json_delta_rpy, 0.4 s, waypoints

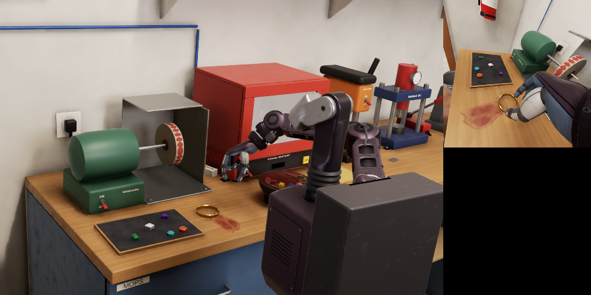R 546 -108 120, -25 27 -93, 63 78 5, 16, tips 13 19 105, 13 58 106, 5 37 62, -8 34 55, -18 32 50. Base. Camera -725 710 733, 81 -49 -33, -49 -87 8

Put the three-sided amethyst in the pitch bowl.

{"arm": {"position": {"x": 28.2, "y": 141.6, "z": -29.5}, "rotation": {"roll": 5.6, "pitch": 10.8, "yaw": -9.8}, "grip": 0.20, "thumb": {"thumb_x": 0.5, "thumb_y": -0.6, "thumb_z": 0.1}, "index": {"index_x": -0.1, "index_y": 0.2, "index_z": 0.0}, "middle": {"middle_x": -0.1, "middle_y": 0.0, "middle_z": 0.0}, "ring": {"ring_x": 0.0, "ring_y": -0.1, "ring_z": 0.0}, "little": {"little_x": 0.7, "little_y": -0.2, "little_z": -0.5}}, "base": {"forward": 0.0, "left": 0.1, "turn_left": 0.0}}
